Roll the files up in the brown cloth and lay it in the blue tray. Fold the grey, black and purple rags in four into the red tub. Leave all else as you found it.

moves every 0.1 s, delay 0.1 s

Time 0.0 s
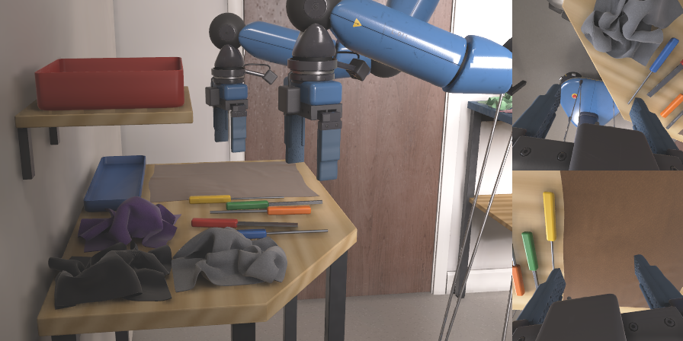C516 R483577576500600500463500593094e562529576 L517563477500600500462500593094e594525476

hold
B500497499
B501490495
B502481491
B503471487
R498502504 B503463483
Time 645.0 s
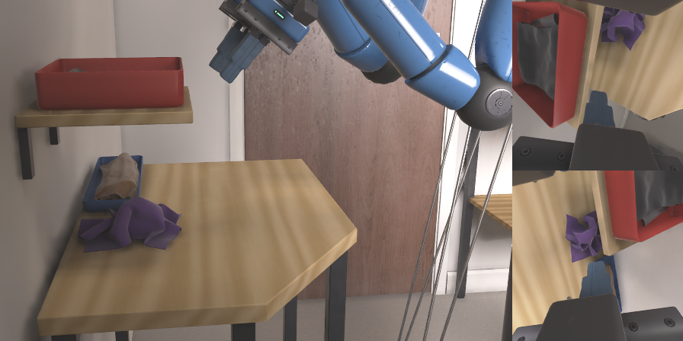C516 R480532514443581486419442489000e560532567 L486532483437578498577563510000e584538485

R502538521504502492500 L504539515499498494500
R502538521503501492500 L504538515499499495500
R499537518503501492500 L501536513499499496500
R494535514502501493500 L496535512499499497500
R488535510502500494500 L489535510
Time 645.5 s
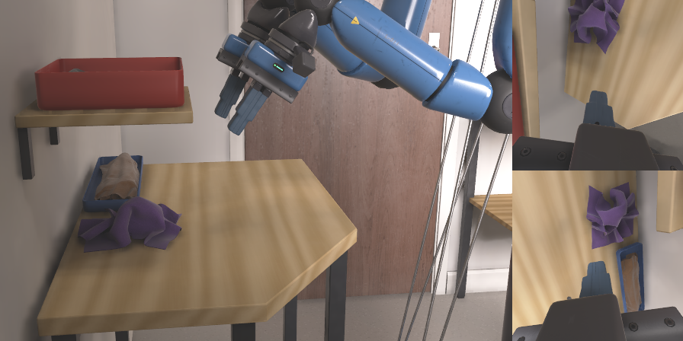C516 R481553526456590493411456488000e563535574 L488553491445583493583555511000e591539486

R481535507501500494500 L483535508
R478535504501500494500 L480535508500500501500
R477534504501500495500 L479535508
R478533504500500495500 L478533508500500501500
R480531503500500496500 L476531507500500502500
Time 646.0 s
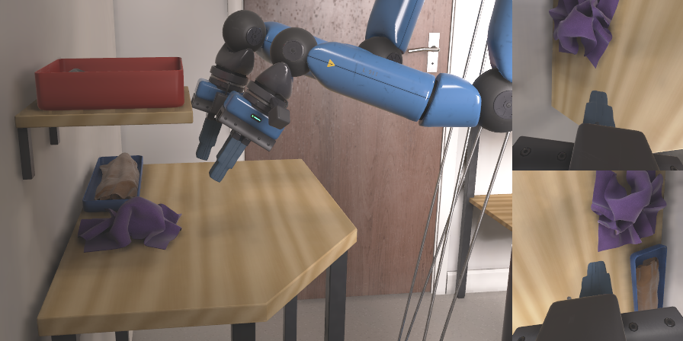C516 R471573529467594496407467487000e557532573 L479573496446584492583555511000e588538487

R481528501500500497500 L472528505
R482526500 L470526503
R486520500500500499500 L474520502
R491513500 L481513501
R496505500 L490505500
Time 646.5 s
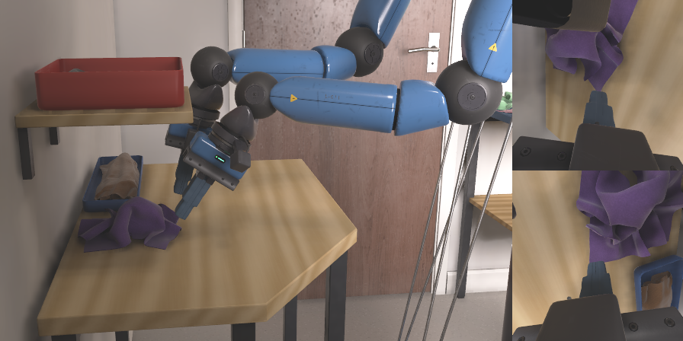C516 R460589530473596496405472487000e547528571 L464589498445583492582556511000e575536489

hold
hold
hold
R498507499 L495505500
R495513498 L489512499
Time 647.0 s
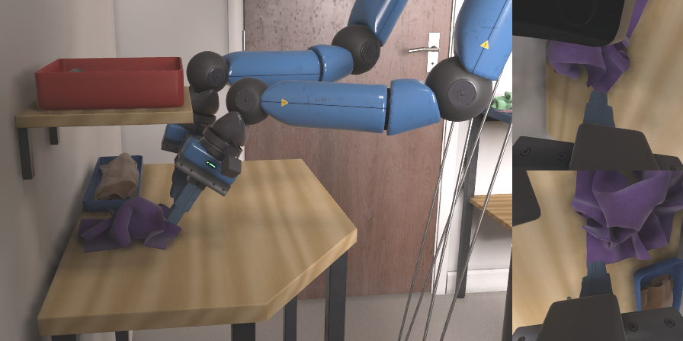C516 R460590530473596496405472487000e546527570 L462590498444583492582556511000e573535490

R494514498 L487514498
R495514499 L489512498
R497512499 L494511499
R499510500 L497509500
R500507500 L500508500
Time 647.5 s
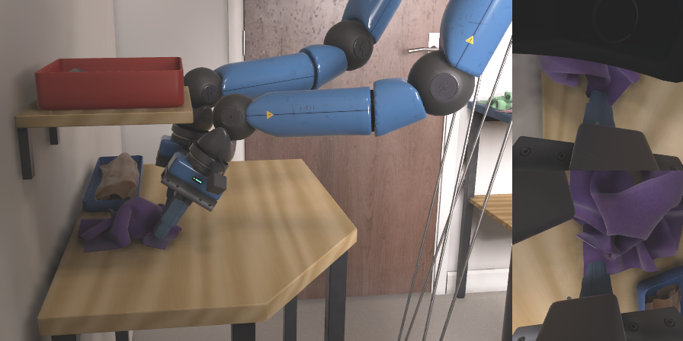C516 R457598529473596496405473487000e542524568 L456597498444583492582556511000e566533490

R500505500 L500505500
L500503500
L501503499
R503503502 L505503498
R507503504 L510503496
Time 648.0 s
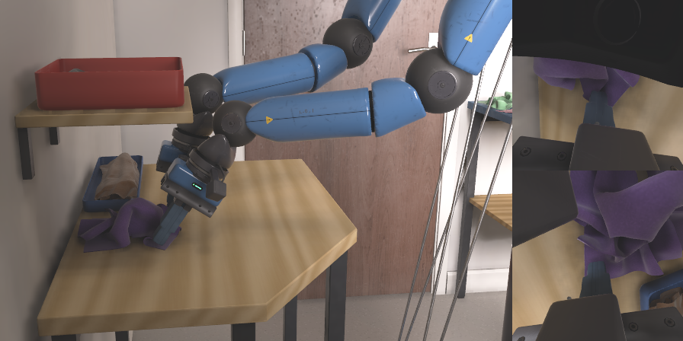C516 R457599529472596496405472487000e541524568 L456599498444582492582557511000e565532490

R511503507 L517502494
R515503509 L523502492
R517503510 L525503491
R517503511 L525503491
R517503511 L525503493
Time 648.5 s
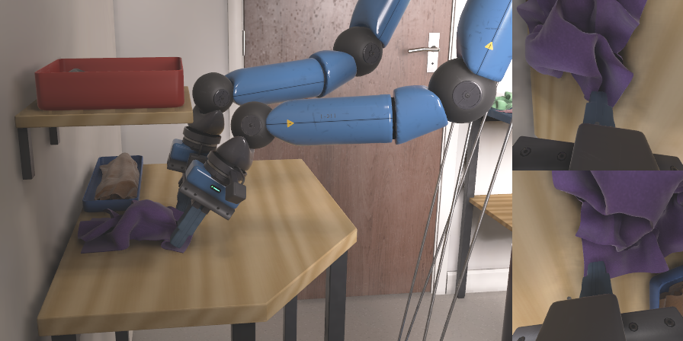C516 R462599533472596496405472487000e548529572 L464599494444582493582557511000e575536488

R518503512 L525502496
R520503513 L525502499
R522503514 L525503502
R524503515 L525503504
R523503515 L525502504
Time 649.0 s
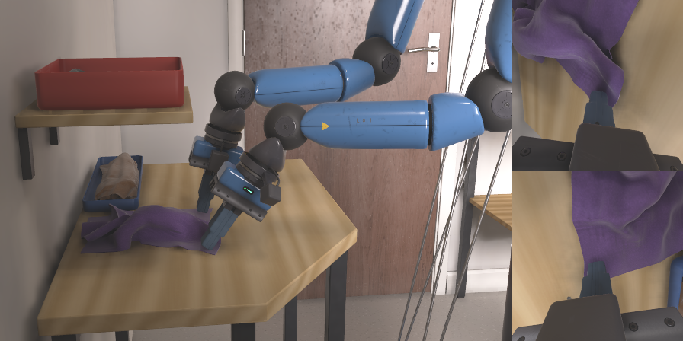C516 R472599539472596496405472488000e559534578 L477599493444582492582557511000e589539487

R522503514 L524502504
R522503513 L523503504
R522503512 L524502504
R523503512501500499500 L525502505
R525503511 L525502506
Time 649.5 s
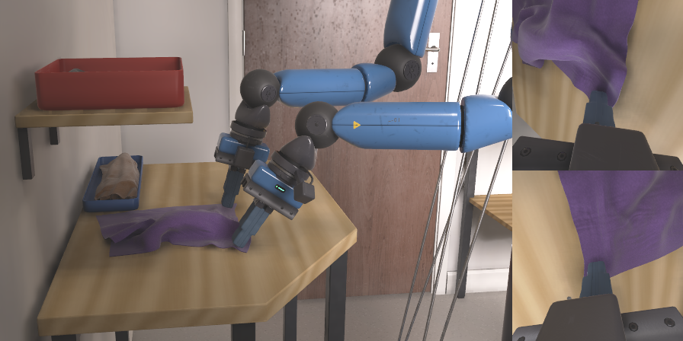C516 R483599546472596496405472487000e571538584 L490599495444582492582557511000e601539485

R526503509 L526502505
R525503508 L526502505
R525503508 L526502506
R526503508 L526502506
R526503507 L526502505
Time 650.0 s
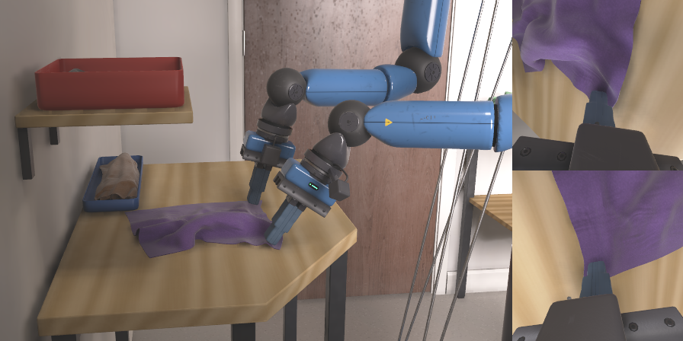C516 R496600551472596496405472487000e583539590 L503599498444582492582557511000e613538482

R526503507 L526502504
R526503507 L525502504
R526503506 L525502504
R525503505 L525502504
R521503505 L521502503
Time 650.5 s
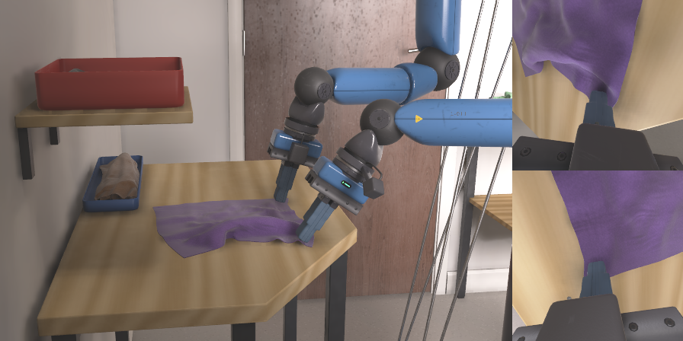C516 R509600554472596496405472487000e595539597 L517599501444582492582557511000e623536476

R515503504 L514502502
R508503502 L508502501
hold
hold
hold
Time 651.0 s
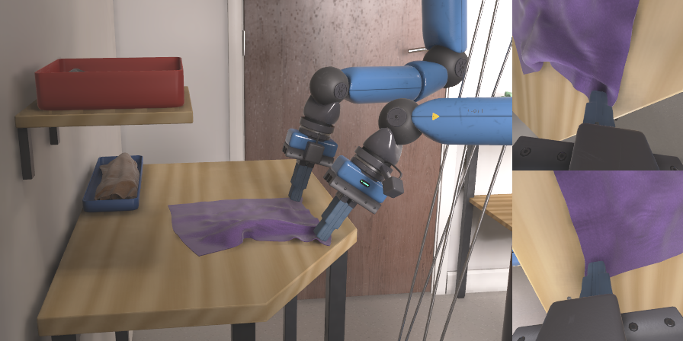C516 R516600555472596496405472487000e599538600 L523599502444582492582557511000e627535472

R501496501500500498507 L501496500500500498500
R499489501500500497512 L500489500501500495500
R492484499501500496500 L494484500501501493500
R485484498501500495511 L489484501501501491500
R479489498501500494500 L485488501500501489500
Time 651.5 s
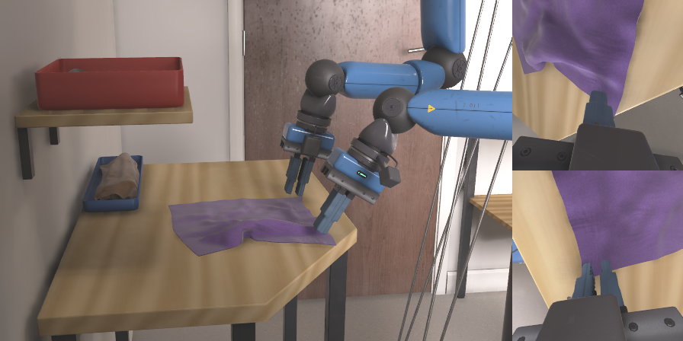C516 R514595555476597497404476487012e597539598 L522595502449586494585551511000e625535474

R474494499501500493506 L481492501500502488500
R473496498501500493500 L480495501501503487500
R473496498501500494506 L480495501501503487500
R474496498501500494500 L480495501501502488500
R475497498501500494503 L481496501501502488500
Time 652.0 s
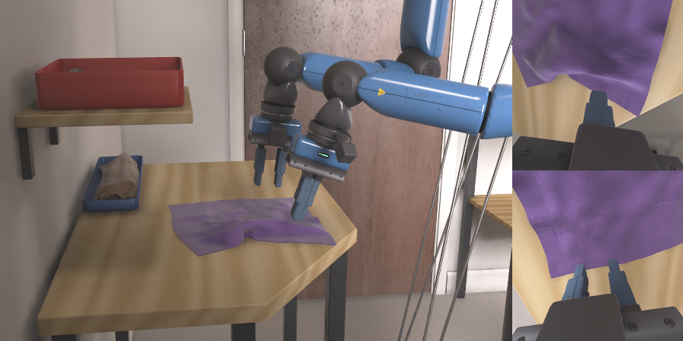C516 R501592554488599498402488487030e580539589 L512590502470595496595530507000e607539483

R479500498501500495500 L484500501501502488500
R482503498500500496503 L485505502501502488500
R484507499500500496500 L486508502501502489500
R486509499501500497500 L488510502501502490500
R491510499501500498500 L492512502501501492500
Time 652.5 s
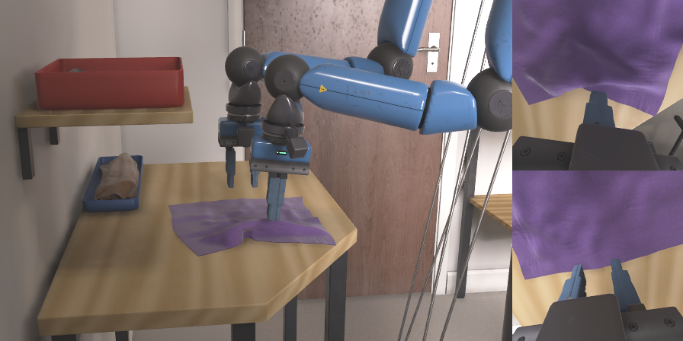C516 R489593553498600499401498487036e565536583 L503591503492600499600508504000e586538488

R496510499 L496512501500500496500
R500511500 L499512501500500499500
R501511500 L501512501
R501509500 L501510501
R500507500 L500507500
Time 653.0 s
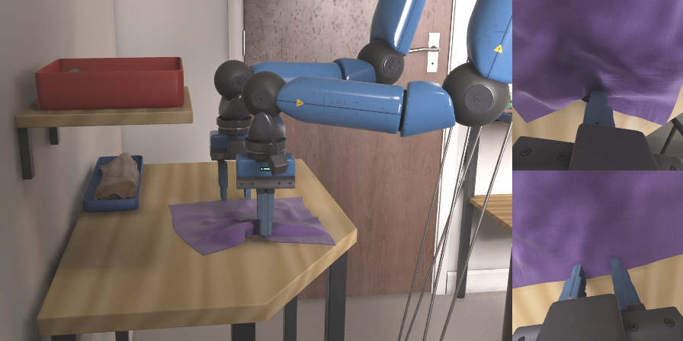C516 R487599553500600500401500487036e561535582 L501598504500600500600500503000e579537489

L500504500
R500502500
L499502498
L498502495500499500500
L498502491500497500500
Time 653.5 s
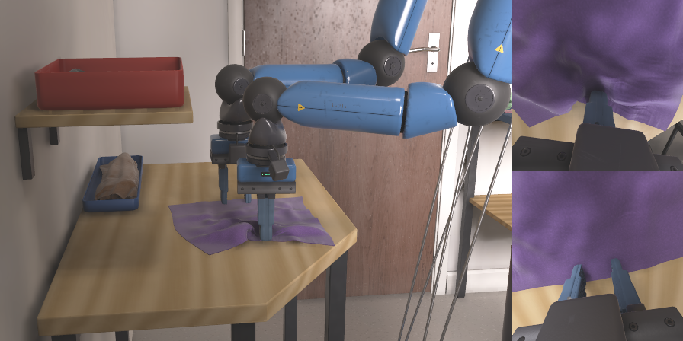C516 R487600553500600500401500487036e561535582 L501600504500600500600500503000e579537489

L497502489500497499500
L497502488499497499500
L497502487499496500500
L497502488500496500500
L497502488500496500500
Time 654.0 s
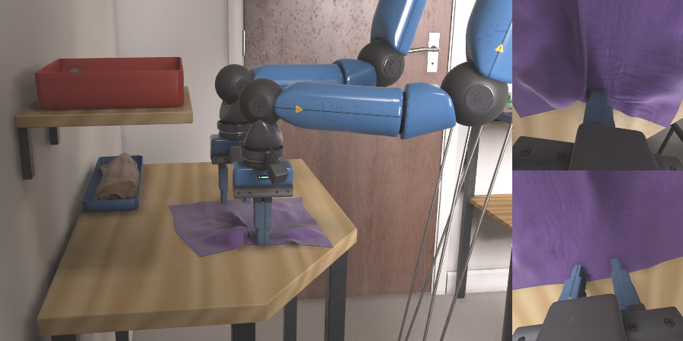C516 R487600553500600500401500487036e561535582 L499600498500600500600500508000e578536488

L497502489
L498502492499498500500
hold
L500501498
hold
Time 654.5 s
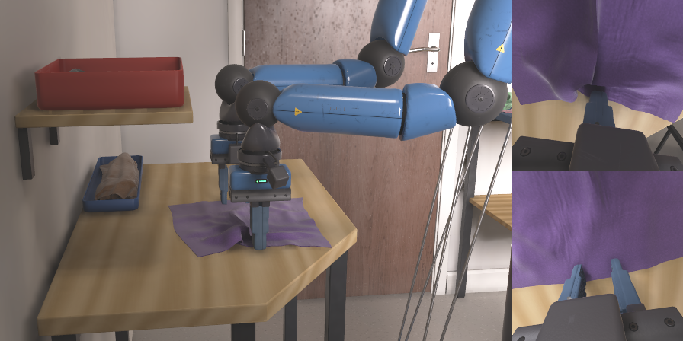C516 R487600553500600500401500487036e561535582 L498600494500600500599500513000e577536487

hold
L501497500500504500500
L501494502500507500500
L501494507500505500500
L501496512
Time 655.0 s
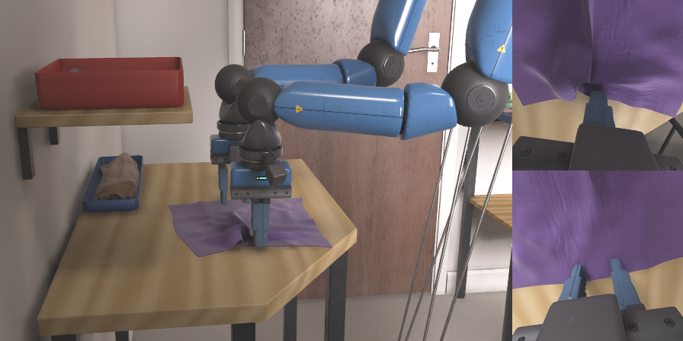C516 R486600553500600500401500487036e561535582 L498598495500600500600500507000e578537487

L500500511
L500504509
L500506505
L499506501
hold
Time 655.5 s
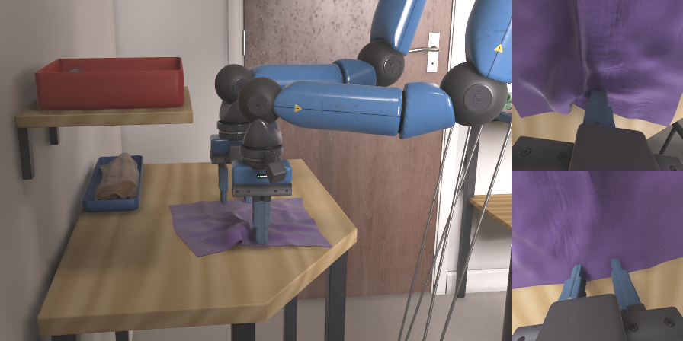C516 R486600553500600500401500487036e561535582 L499600499500600500600500506000e578536488

L499501500500500500512
L498501500
L495501500500500499524
L493501499
L493501499500500500523
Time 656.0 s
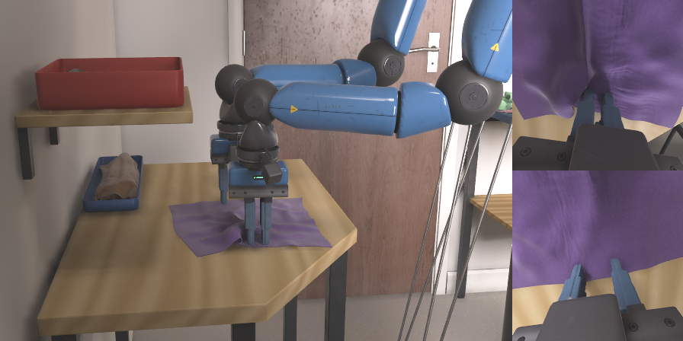C516 R487600553500600500401500487036e561535582 L497600499500600500600500506020e576536488

L493501500
L493501500
L495501499
hold
hold
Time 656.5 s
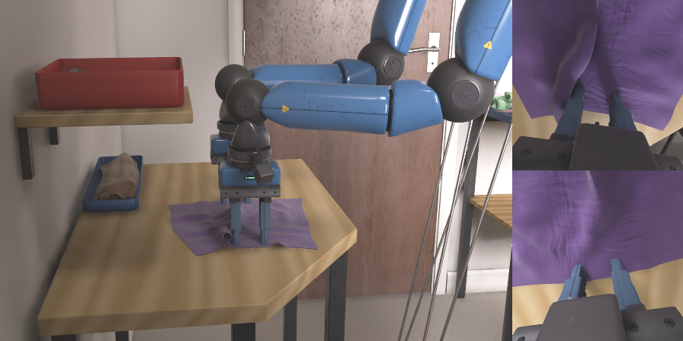C516 R486600553500600500401500487036e561535582 L494600499500600500600500506036e573535488

hold
L502501500
L505501500
L508501500
L511501501
L512501501
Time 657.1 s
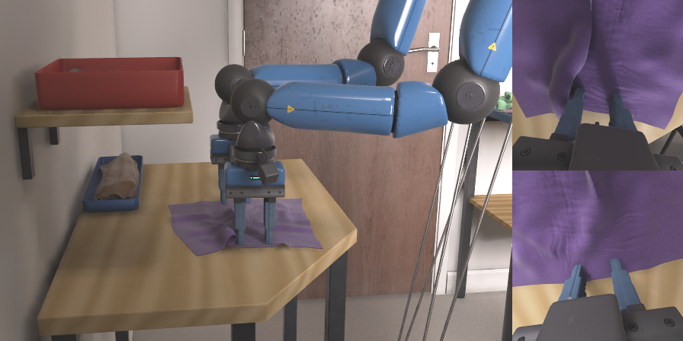C516 R486600553500600500401500487036e561535582 L497600499500600500600500506036e575536488

L510501500
L506497500
L501493500500500500497
L496494500
L492497499500500500496
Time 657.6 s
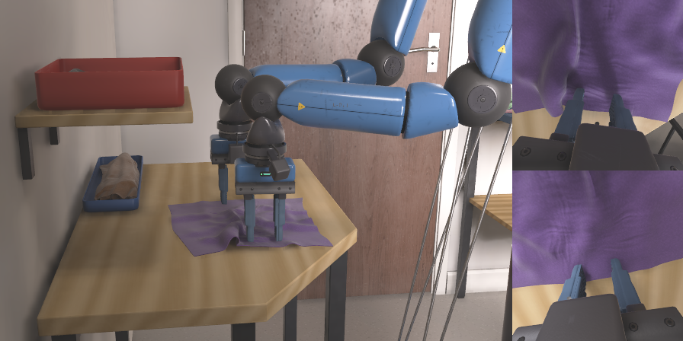C516 R486600553500600500401500487036e561535582 L500598499500600500600500506036e579537488

L488500498
L487501498
L492503499
L497504500
L499505500
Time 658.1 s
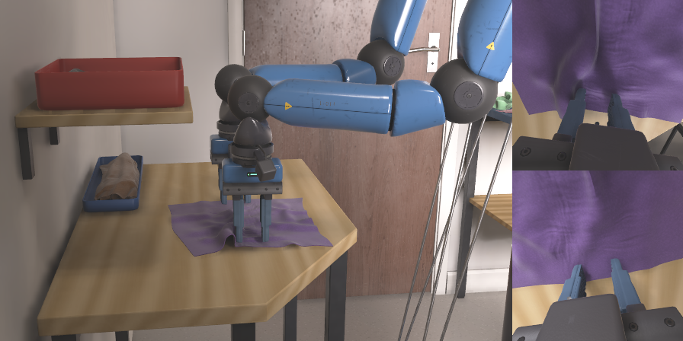C516 R486600553500600500401500487036e561535582 L495599498500600500600500506032e574535488

L500505500
hold
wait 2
R500502500500500500493 L500501500500500500493
hold
hold
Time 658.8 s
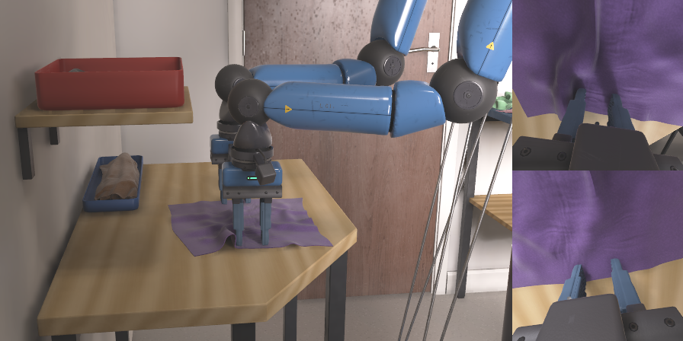C516 R486600553500600500401500487036e561535582 L495600498500600500600500506032e574535488

R500502500500500500493
R500502500500500500493 L500501500500500499493
R500502500500500500493 L500501500500500499493
R500502500500500500493 L500501500500500500493
R501502501499500499493 L500501500500500500493
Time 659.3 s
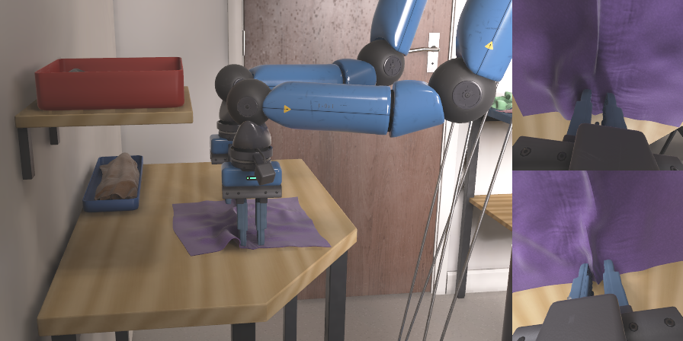C516 R486600553500600500401500487016e561535582 L495600498500600500600500506015e574535488

R501502501499500499494 L500501500500500500494
R500502500500500500496 L500501500500500500496
R500502500501500500497 L500501500500500500497
R500502500500500500497
hold
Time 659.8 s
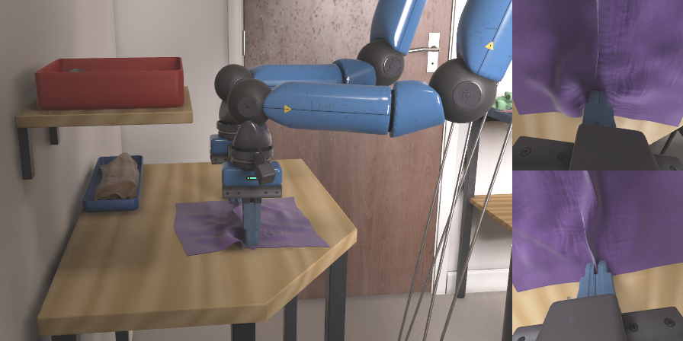C516 R486600553500600500401500487003e561535582 L495600498500600500600500506000e574535488

hold
R500502500500500500497
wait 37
L500498500500500500508
L500495500500500500526
L499492500
L500492500500500500540
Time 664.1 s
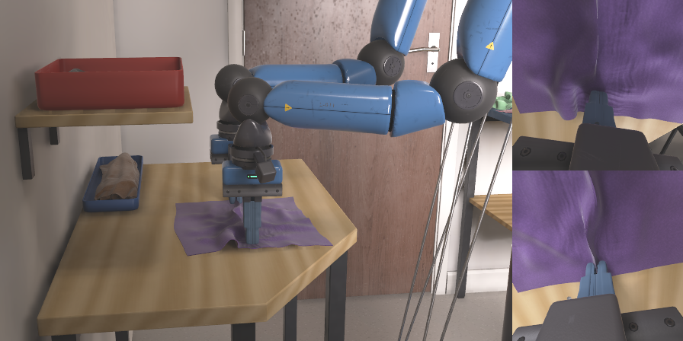C516 R486600553500600500401500487002e561535582 L495599498500600500600500506000e574535488

L500494500500500500540
L500495500500500500533
L499497500
hold
hold
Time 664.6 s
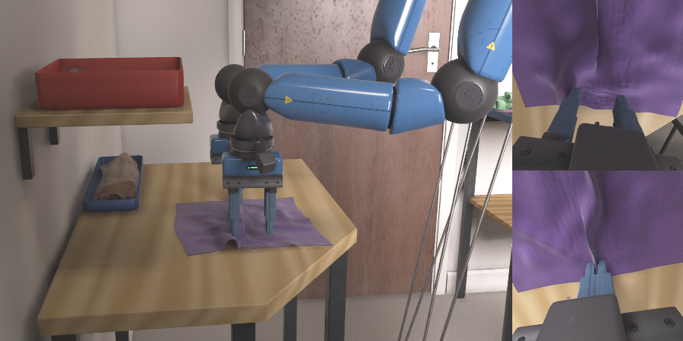C516 R486600553500600500401500487002e561535582 L495596498500600500600500506046e574535488

hold
hold
hold
L499501500
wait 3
L502505499500500500497
L503509498
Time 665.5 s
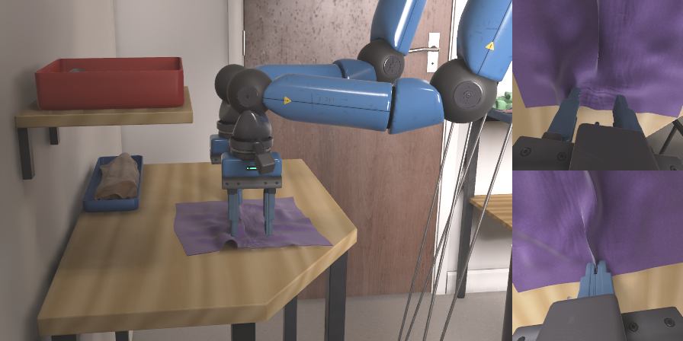C516 R486600553500600500401500487002e561535582 L495596498500600500600500506046e574535488

L502509498
L499507499
L498505499
L499503500500500500493
L499502500
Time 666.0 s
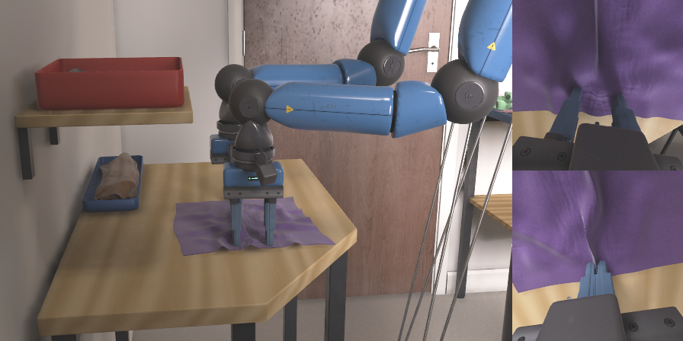C516 R486600553500600500401500487002e561535582 L495600498500600500600500506043e574535488

L498502500500500500493
L497502500
L496502500500500500493
L496502500
L496502500501500500493
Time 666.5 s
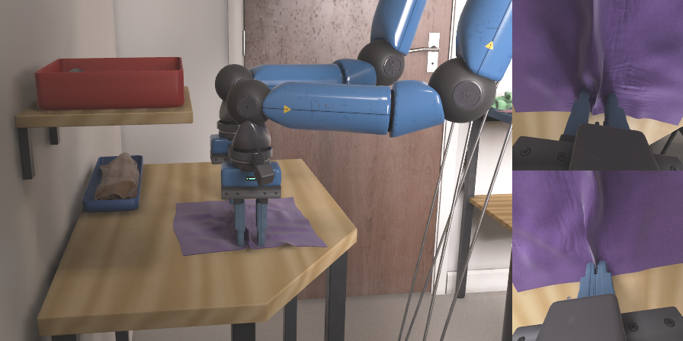C516 R486600553500600500401500487002e561535582 L494600498500600499600500506022e573535488

L496502500
L497502499500500500494
hold
L499502500500500500497
hold
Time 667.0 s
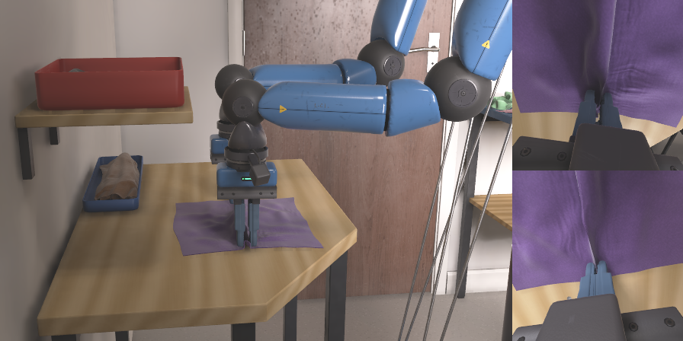C516 R486600553500600500401500487002e561535582 L493600497500600500600500506010e572535488

L500502500500500500497
hold
L500502500500500499497
hold
hold
